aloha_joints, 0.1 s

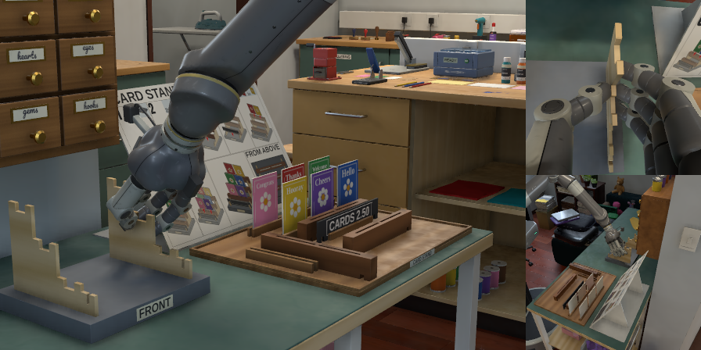R joints -55 56 -46 99 5 14 132, 741 115 105, 56 -32 -76, -40 -91 9, 1, tips 0 -14 176, 30 10 178, 0 10 178, -30 10 178. Torso joints 761. Base. Camera 173 1230 448, 30 -93 -22, -95 -31 0
[-0.959, 0.985, -0.802, 1.734, 0.085, 0.252, 2.312, 0.01, 0.000, -0.014, 0.176, 0.030, 0.010, 0.178, 0.000, 0.010, 0.178, -0.030, 0.010, 0.178, 0.761, 0.000, 0.000, 0.000]

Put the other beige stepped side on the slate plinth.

[-0.957, 0.986, -0.801, 1.733, 0.085, 0.254, 2.311, 0.02, 0.000, -0.016, 0.176, 0.030, 0.011, 0.178, 0.000, 0.012, 0.178, -0.030, 0.011, 0.179, 0.761, 0.000, 0.000, 0.000]
